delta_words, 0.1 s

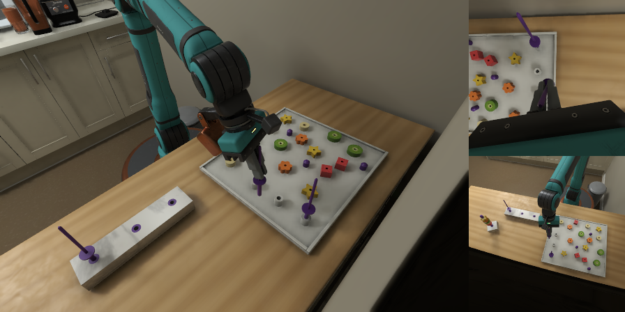R 31 399 359, 30 94 -18, -53 1 -85, 5. Camera 540, -4 70 72, 100 6 0

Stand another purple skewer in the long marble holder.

R left 70 up 2 near 10 cw 2 tipleft 1 close 5
